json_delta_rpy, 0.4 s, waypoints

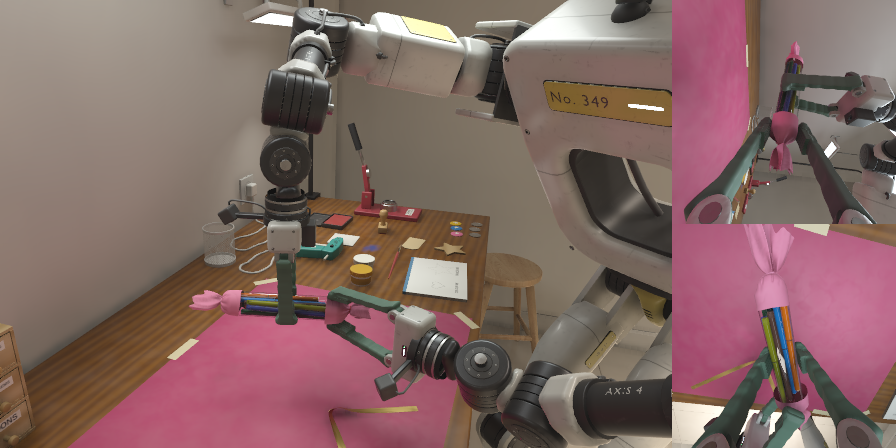R 608 -164 894, 0 0 -100, -45 -89 0, 30. L 535 -122 895, 39 -92 1, -1 1 100, 39. Camera 870 501 1296, -43 -83 -34, -89 46 2

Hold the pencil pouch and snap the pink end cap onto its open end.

{"right": {"position": {"x": -4.2, "y": 3.7, "z": 0.8}, "rotation": {"roll": 0.2, "pitch": 0.3, "yaw": 0.2}, "grip": 0.18}, "left": {"position": {"x": -5.3, "y": 2.2, "z": 0.9}, "rotation": {"roll": 0.2, "pitch": 0.2, "yaw": 0.3}, "grip": 0.25}}
